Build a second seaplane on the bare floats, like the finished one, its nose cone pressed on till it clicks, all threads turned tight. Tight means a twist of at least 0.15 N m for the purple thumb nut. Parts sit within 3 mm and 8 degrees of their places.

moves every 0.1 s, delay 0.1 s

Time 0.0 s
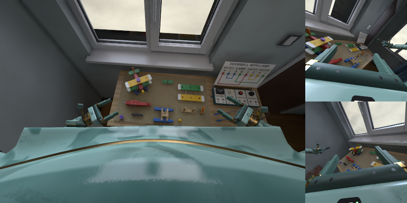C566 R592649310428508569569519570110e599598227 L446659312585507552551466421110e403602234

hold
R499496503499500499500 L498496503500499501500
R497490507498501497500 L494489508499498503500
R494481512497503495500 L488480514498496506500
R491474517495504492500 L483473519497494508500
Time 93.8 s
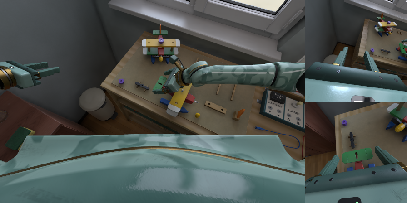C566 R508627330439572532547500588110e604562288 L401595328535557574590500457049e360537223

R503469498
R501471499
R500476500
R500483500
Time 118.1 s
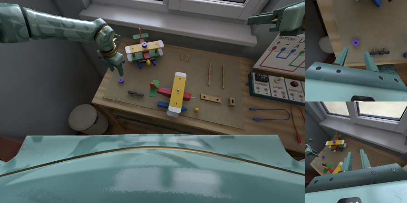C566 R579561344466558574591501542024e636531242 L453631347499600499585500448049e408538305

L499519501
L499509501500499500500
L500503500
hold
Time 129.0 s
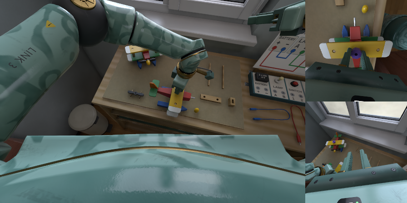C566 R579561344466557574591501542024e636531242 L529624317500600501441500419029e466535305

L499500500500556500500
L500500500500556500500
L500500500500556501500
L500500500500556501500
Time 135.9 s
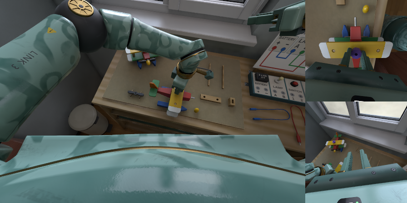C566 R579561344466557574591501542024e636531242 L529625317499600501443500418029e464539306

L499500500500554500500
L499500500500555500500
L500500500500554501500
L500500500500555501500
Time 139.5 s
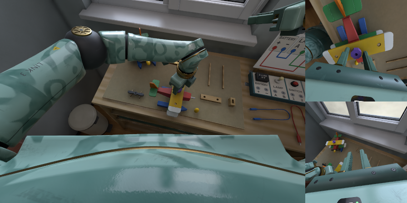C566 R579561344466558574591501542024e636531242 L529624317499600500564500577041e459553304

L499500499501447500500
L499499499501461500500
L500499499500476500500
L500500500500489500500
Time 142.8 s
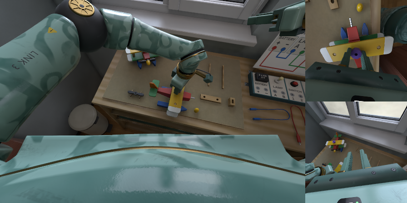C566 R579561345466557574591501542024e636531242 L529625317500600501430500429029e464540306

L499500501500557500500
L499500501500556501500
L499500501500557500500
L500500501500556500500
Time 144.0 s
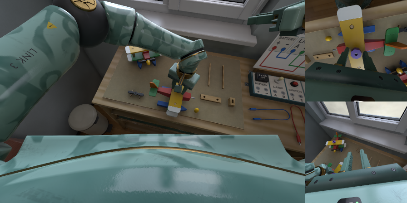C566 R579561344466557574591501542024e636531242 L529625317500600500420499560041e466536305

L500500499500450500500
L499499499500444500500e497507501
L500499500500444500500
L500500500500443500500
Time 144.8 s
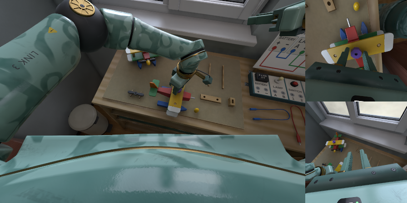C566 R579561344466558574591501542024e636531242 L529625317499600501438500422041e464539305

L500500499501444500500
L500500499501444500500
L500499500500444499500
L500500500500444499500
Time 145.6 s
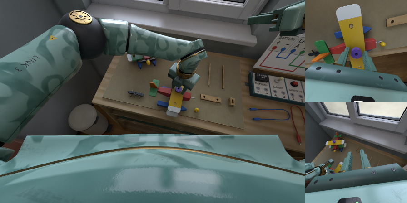C566 R579561344466558574591501542024e636531242 L529625317500600501583501445041e461545306

L500500499500444500500
L500500500500444500500
L500499500500443500500
L499500500500444500500
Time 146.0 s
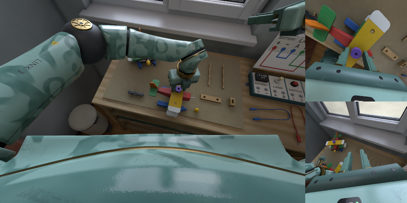C566 R579561344466557574591501542024e636531242 L529625317499600500597500524041e460549305

L499500500500444500500
L500500499500444500500e497514497
L500499499501445500500
L500500499501444500500
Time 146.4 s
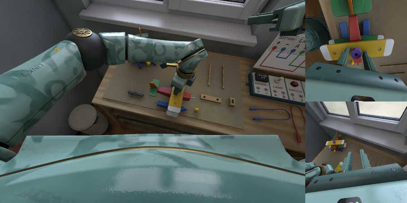C566 R579561344466558574591501542024e636531242 L529625317500600500548500588041e459553304

L500500499500453500500
L500500500500469500500
L500500500500483500500
hold
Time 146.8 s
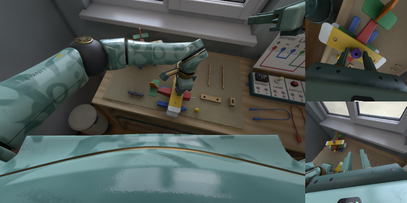C566 R579561344466557574591501542024e636531242 L529625317499600501491499600041e459557303

L500499499500499500500
hold
hold
L499500500500500500485
hold
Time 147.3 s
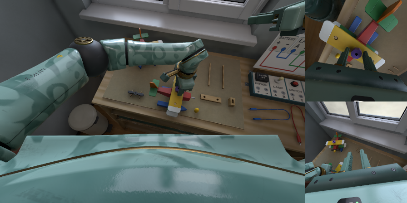C566 R579561344466557574591501542024e636531242 L529625317499600501488499599041e459558303

hold
hold
L500500499500513500495
L500500499500534500500
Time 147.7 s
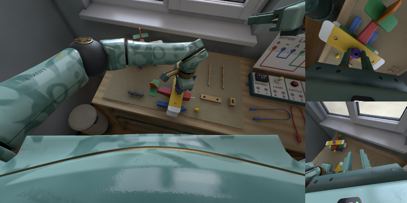C566 R579561344466557574591501542024e636531242 L529625317499600501488499599029e459558303

L500500499500550500500
L500500499500555500500
L500500500500557501500
L500500500500557501500
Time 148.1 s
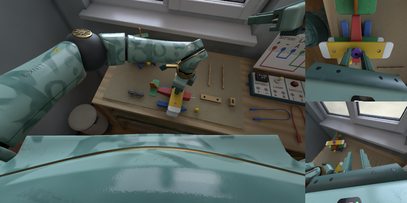C566 R579561344466558574591501542024e636531242 L529625317500600501558500582029e459554304

L500500499500556500500
L500500499500555500500
L500500500500556500500
L500500500500557500500
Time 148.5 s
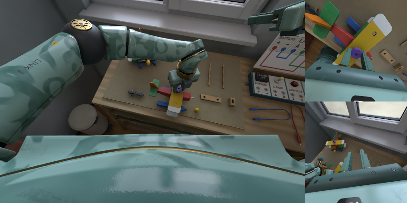C566 R579561344466558574591501542024e636531242 L529625317500600501599500513029e460549305

L500500500500556500500
L500500500500556500500
L500500500500556500500
L500500500500557500500
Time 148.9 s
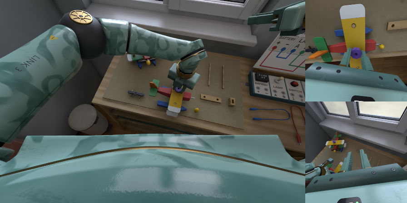C566 R579561344466557574591501542024e636531242 L529625317500600500577501436029e462545306

L500500500500557500500
L500500500500556500500
L500500500500556500500
L500500500500556500500
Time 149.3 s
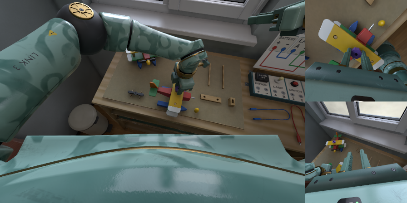C566 R579561344466557574591501542024e636531242 L529625317500600500504500400029e463541306

L500500500500556500500
L500500500500556500500
L500500500500556500500
L500500500500557500500
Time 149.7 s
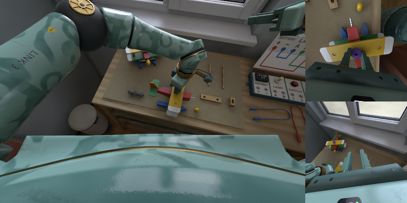C566 R579561344466557574591501542024e636531242 L529625317500600500430500429029e464539306

L500500500500556500500
L500500500500556500500
L500500500500556500500
L500500500500556500500
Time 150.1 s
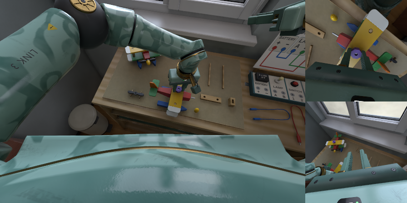C566 R579561344466557574591501542024e636531242 L529625317499600500400499504029e465537305

L500500500500548500500
L500500500500532500500
L500500500500517500512
L500500500500507500500
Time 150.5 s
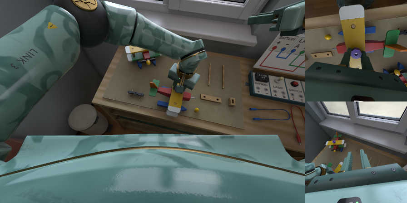C566 R579561344466557574591501542024e636531242 L529625317499600500419499559029e466536305

hold
hold
L499499499500488500500
L499499499501468500500
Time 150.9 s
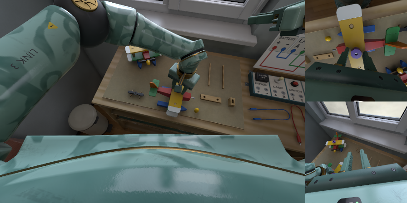C566 R579561344466558574591501542024e636531242 L529625317499600500421499561041e466536305

L500500499501453500500e497506501
L500500500500448500500
L500499500500448500500
L500499500500449500500
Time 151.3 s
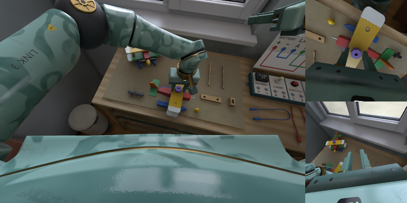C566 R579560344466558574591501542024e636531242 L529625317499600501400499498041e465537305

L500500499501449499500
L499500500501449499500
L499500500500448500500
L500500500500447500500
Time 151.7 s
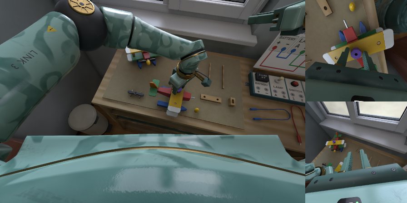C566 R579560344466557574591501542024e636531242 L529625317499600501429500430041e464539306

L501499499500449500500
L500499499500448500500
L499500500501448500500
L499500500501448500500
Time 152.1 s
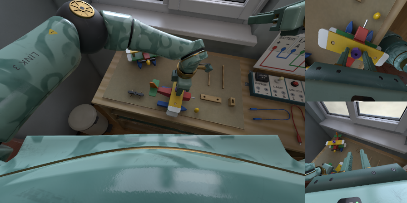C566 R579560344466557574591501542024e636531242 L529625317499600500498500400041e464541306

L500499499500449499500
L500499499500449499500e496510500
L500500500500448500500
L499500500500448500500
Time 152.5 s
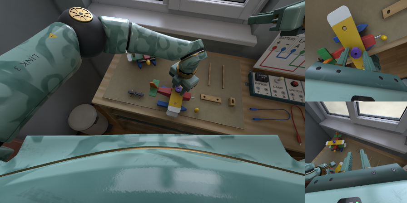C566 R579561344466557574591501542024e636531242 L529625317500600500567501426041e462544306

L500500499501448500500
L500500499501448500500
L500500500500448500500
L500500500500448500500
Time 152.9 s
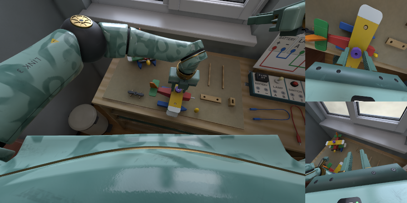C566 R579561344466558574591501542024e636531242 L529625317500600501600501493041e461547305

L500499500500448500500
L499499499500449500500
L499500500500456500500
L500500499500469500500
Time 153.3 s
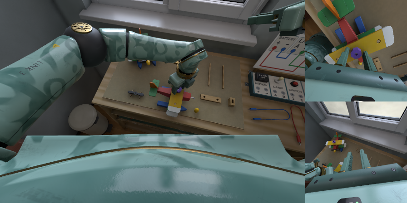C566 R579561344466557574591501542024e636531242 L529625317499600500577500563041e460551305

L500500500500483500500
L500500499500494500500
hold
hold
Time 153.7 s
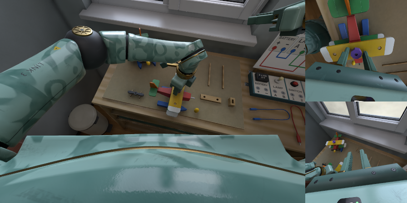C566 R579561344466557574591501542024e636531242 L529625317499600500561500579041e460552305

L500499500
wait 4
L499499500500500500485
hold
hold
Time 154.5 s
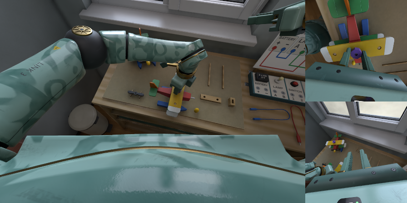C566 R579561344466557574591501542024e636531242 L529625317499600500562500579029e460552305

hold
L500499499500512500500
L500500499500533500495
L500500499500548500500
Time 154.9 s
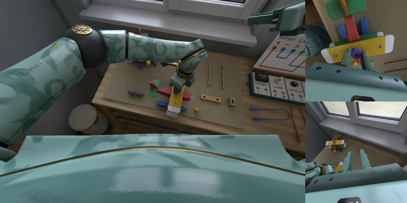C566 R579561344466558574591501542024e636531242 L529625317499600500572500570029e460552305

L500500499500553500500
L500500499500554500500
L500500499500554500500
L500500499500553500500e502495501
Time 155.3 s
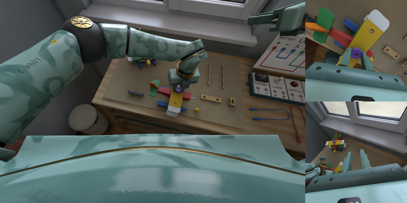C566 R579561344466558574591501542024e636531242 L529625317500600500600500499029e461548305

L500500499500554500500
L499500499500554500500
L499500500500554500500
L499500500500554501500
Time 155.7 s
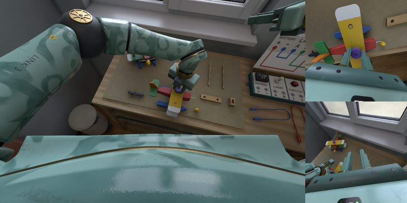C566 R579561344466558574591501542024e636531242 L529625317500600500570501428029e462544306

L499500500500554501500
L499500500500542500500
L499500500500521500500
hold
